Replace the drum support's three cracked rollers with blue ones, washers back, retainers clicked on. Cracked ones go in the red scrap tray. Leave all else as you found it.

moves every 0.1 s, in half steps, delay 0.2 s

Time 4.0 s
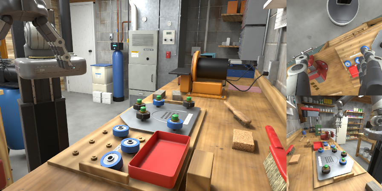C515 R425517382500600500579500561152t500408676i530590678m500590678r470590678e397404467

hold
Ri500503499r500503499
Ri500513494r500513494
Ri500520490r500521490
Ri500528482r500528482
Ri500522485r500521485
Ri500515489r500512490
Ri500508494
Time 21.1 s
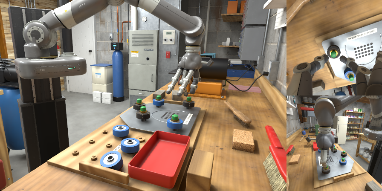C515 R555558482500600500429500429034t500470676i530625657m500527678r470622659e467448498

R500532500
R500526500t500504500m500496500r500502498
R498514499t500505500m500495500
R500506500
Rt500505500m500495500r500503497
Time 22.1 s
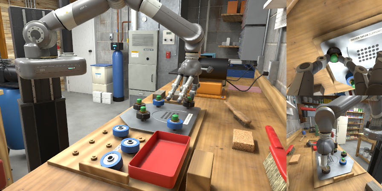C515 R556565482500600500429500429019t500477676i530625657m500519679r470621660e469452498

R498496499t500522490i500494505m500466482r500498501
R498494499t500531484i500493506m500455472r500495504
R500492500i500492506m500457473r500493505
R500488500t500531484i500492506m500457473r500495504
Ri500492506r500497502
Rt500530485i500492505r500499500
R498500499t500529486i500492505m500456473
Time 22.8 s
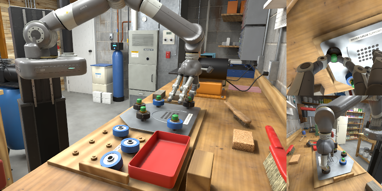C515 R556564482500600500429500429013t500480675i530614665m500517677r470609670e468451498

Ri500492505r500501499
Ri500492505
Ri500492505
R500504500t500515494i500498501m500476489r500503499
R500508500t500501500i500505497m500499500r500501500
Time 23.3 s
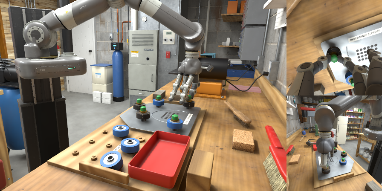C515 R556563482500600500429500429013t500480674i530602673m500517677r470603673e468451498

R498508499t500498500i500506496m500501500
R498502499500498500500t500497500m500502500
R498500499500496500500t500497499m500502499
Rt500493500i500506496m500508500r500506496
Rt500492500i500512492m500508500r500508495
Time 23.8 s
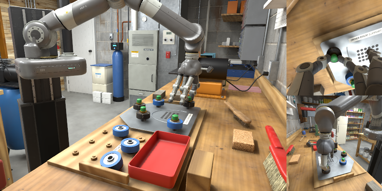C515 R556565482500600500430500428020t500477675i530605671m500520678r470603674e469452498

Rt500493501i500513491r500515489
R500490500500502500500t500498501i500512491m500502500r500511492
R500474500500504500500t500500501i500509493r500514489
R500466500r500512490
R500472500i500504497
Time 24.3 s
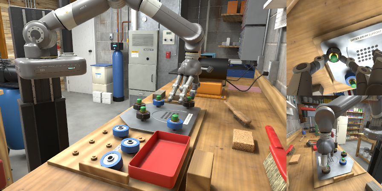C515 R556563482500600500430500429034t500470675i530619661m500527678r470612668e468451498

R500482500r500509492
Rr500505496
Rr500505496
Rr500504497
Rr500502498
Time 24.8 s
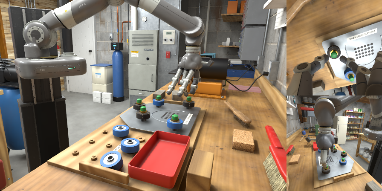C515 R556558482500600500430500429034t500471676i530625657m500527678r470622659e467449498

Rt500497501m500503501
Rt500482506m500518505
Rt500459506m500541505
Rt500445500m500554500
Rt500454496m500547495
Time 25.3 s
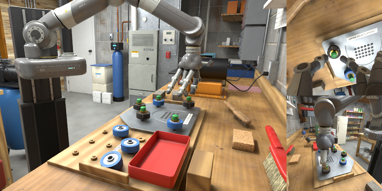C515 R556558482500600500430500429050t500463679i530625657m500536681r470625657e467449498

hold
Rt500484495
Rt500490497m500504499
Rt500494498
Rt500506499m500491500
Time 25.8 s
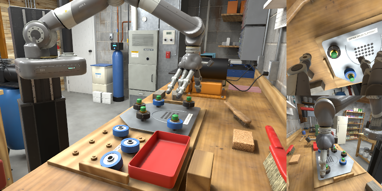C515 R556558482500600500430500429152t500411677i530625657m500590678r470625657e467449498

R498502499t500512500m500488500
Rm500489500
R500502500t500509499m500490499
R500502500t500508499m500489499
R498504499t500508500m500489500
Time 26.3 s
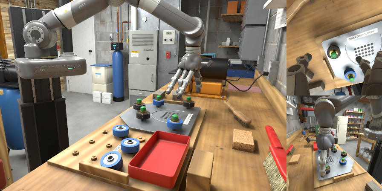C515 R555558482500600500430500429137t500419676i530625657m500578678r470625657e467449498

Rt500507500m500488500
R500502500t500507500m500487501
Rt500507499m500488500
Rt500508500m500488500
R498502499t500508500m500489500
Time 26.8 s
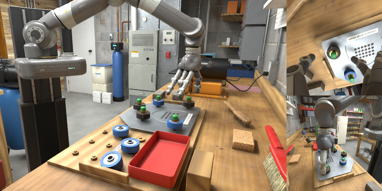C515 R555559482500600500430500429108t500429676i530625657m500560678r470625657e467449498

Rt500509500m500488496
Rt500509500m500488491
Rt500510500m500488486
R500500500t500510500m500488486
Rt500510500m500490490
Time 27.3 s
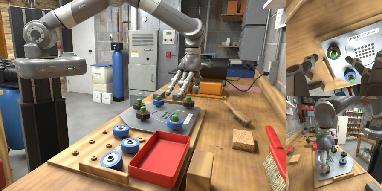C515 R555560482500600500430500429078t500440676i530625657m500542672r470625657e467449498

Rt500510495m500497495
Rt500512489m500498498
R497502500t500512485m500497500
Rt500512485m500497500
R500500500t500510490
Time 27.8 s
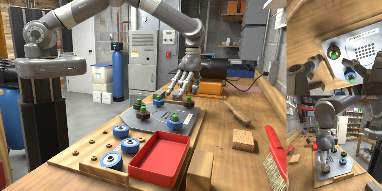C515 R555560482500600500430500429052t500456670i530625657m500531660r470625657e467449498

Rt500506498m500497499
Rt500503503i500497502m500487494r500495504
Rt500497501i500500499m500499500r500500499
R500510500t500499499i500501499m500503501r500501499
R500528500t500504497i500502498m500503502r500503498
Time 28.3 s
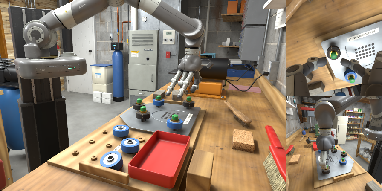C515 R555560482500600500430500429032t500468660i530623659m500523657r470623659e467449498

R500540500t500503498i500501499m500504501
R500538500
R500528500t500506500m500496501
R500514500m500496500
Rm500495500
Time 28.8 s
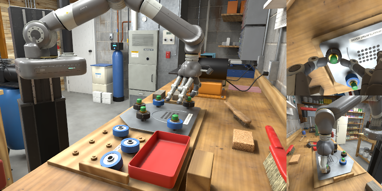C515 R555568482500600500430500429035t500469657i530624657m500528660r470625657e470454498

R498500499t500504500m500495500
Rm500495500
Rt500502500m500495500
Rt500503500m500495500
Rt500504500m500495500
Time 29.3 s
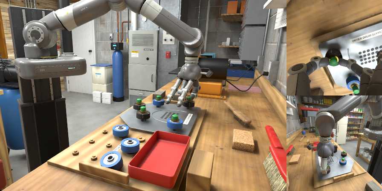C515 R555569482500600500430500429022t500475658i530624657m500520660r470625657e470454498

Rt500501499i500500501m500497499
Rt500504497i500497503m500491495r500497503
Rt500508495i500493506m500486492r500493506
Rt500509495i500493506m500485491r500491507
R500498500t500511495i500492506m500484491r500492506
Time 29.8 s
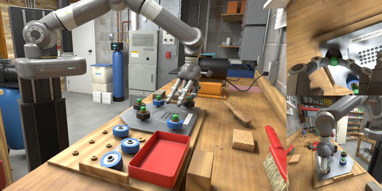C515 R555569482500600500430500429020t500476658i530623658m500519660r470624658e470454498

R500484500i500492506r500492506
R500470500i500492506r500492505
R498464499i500492505r500492505
R497466498500502500500i500492505r500492505
R482472487500504500500i500492505r500492505
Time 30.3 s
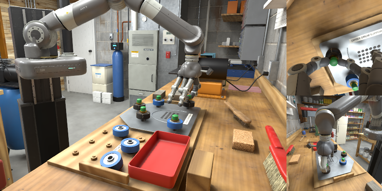C515 R555565482500600500430500429020t500476659i530612667m500519660r470610668e468451498

R463476470500508500500i500492505r500492505
R440484450500514500500i500492505r500492504
R424490435500516500500
R416496429502518501500
R415498431502518501500i500499500r500497501
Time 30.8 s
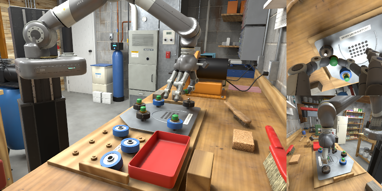C515 R545559473501600500424500435020t500476659i530600674m500519660r470599675e461439496

R416500432499518502500
R416502432499518502500
R417506430499520502500i500498501
R417506430500518503500
R417506430500518503500
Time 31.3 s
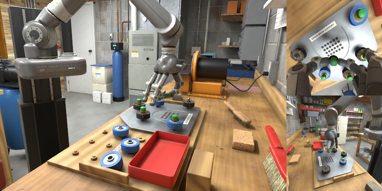C515 R522559454501600500414501450020t500476659i530598675m500519660r470595676e451428489

R417508430500518500500
R416510432500518500500
R417510430499518502500
R419510431499518502500
R416514432499518502500
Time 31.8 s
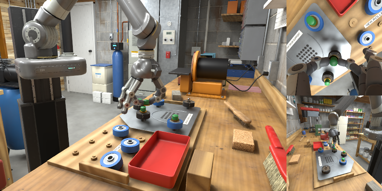C515 R498562434500600500406501466020t500476659i530596676m500519660r470595676e445423480

R417514430500518500500
R419514431500518500500
R419518431499518502500
R421522433499518502500
R426524439500516500500
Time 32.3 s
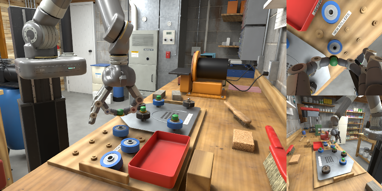C515 R475566415500600500401500483020t500476659i530596676m500519660r470595676e440422468

R439524449500514500500
R458520466500510500500
R476516482499506502500
R489512492
R495508496
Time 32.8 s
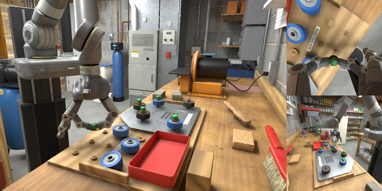C515 R459572401500600500400500496020t500476659i530596676m500519660r470595676e438425458

hold
R500500500
hold
hold
hold
hold
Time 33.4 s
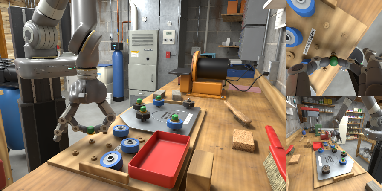C515 R458573400500600500400500496020t500476659i530596676m500519660r470595676e439426457

R502500501
hold
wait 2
R500516500
R502532501
R500532500e504514478
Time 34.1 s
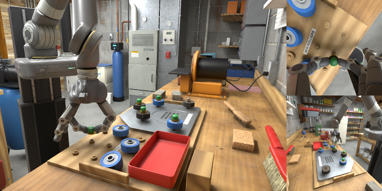C515 R458575400500600500400500496020t500476659i530596676m500519660r470595676e440427457

R498520499e499508482
R499510502e500504493
Re501502498
hold
hold
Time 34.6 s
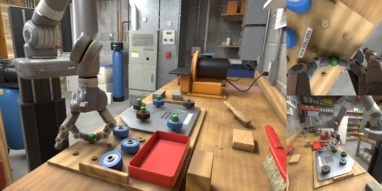C515 R458580401500600500400500496020t500476659i530596676m500519660r470595676e441429453

R500498500501498498500t500508495m500488494
R500498500501496498500t500503498m500496498
Rt500499500m500501500
Rt500498500m500502500
Rt500496500m500504500
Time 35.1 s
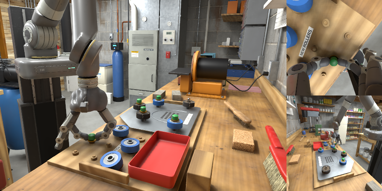C515 R458580401500600500400500495020t500476658i530596676m500519660r470595676e440429453

R500496500t500494500m500505500
R500482500500502500500t500494500i500514492m500508500r500514493
R500466500500504500500i500517490r500520489
R500446500t500498500i500517490r500522486
R498438499i500516489r500516489
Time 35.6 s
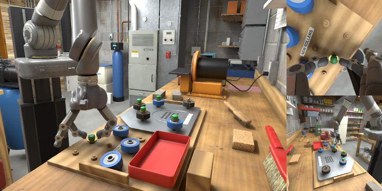C515 R458576401500600500400500496033t500470658i530605671m500526660r470605671e439427455

R500460500i500513490r500511491
R500488500r500507494
Ri500505495r500503497
Rr500503497
Rm500501500r500505496
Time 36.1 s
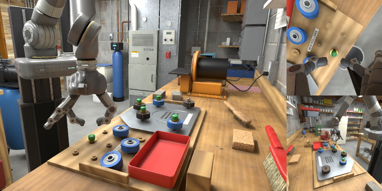C515 R458567400500600500400500497036t500469658i530623659m500528660r470620661e435422459

Rt500493507m500508506
R500500500t500477517m500527517
Rt500456520i500501500m500548519
Rt500447512m500553511r500503497
Rt500463504
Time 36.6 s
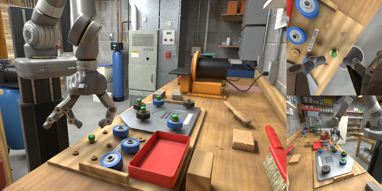C515 R458567401500600500400500496080t500450674i530624657m500553677r470623659e435422459

Rt500478498m500518498
Rt500490497r500503497
Rt500494498
R502498501t500501499m500496500r500502498
R513488512500498500500t500510499m500488500
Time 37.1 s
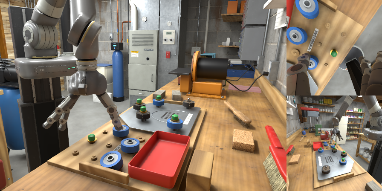C515 R458567401500600500400500496152t500410677i530625657m500591678r470622659e435422459

R531478526500494500500
R553474545499492502500t500510499m500490499r500503497
R574478561499488502500t500508499m500490499
R584482568500486500500t500507500m500489500
R583484570500486500500t500506500m500489500
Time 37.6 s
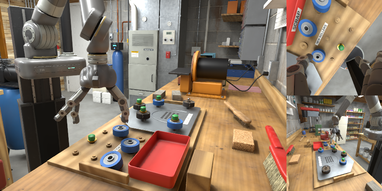C515 R470562410500600500401500490130t500422676i530625657m500575678r470621660e437420468

R581486569500486500500t500506500m500488500
R581488569501486498500t500507500m500489500
R584490568501486498500t500508500m500488500
R584490568500486500500t500508500m500488500
R583492570500486500500t500508500m500488500
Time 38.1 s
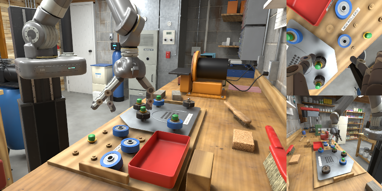C515 R493558429500600500403500477104t500431676i530625657m500558678r470621661e442421480

R583494570501486498500t500509500m500488500
R582494567501486498500t500509500m500495500
R582494567500486500500t500510500m500495500
R583496570500484500500t500510500m500497500
R584498571501484498500t500509500
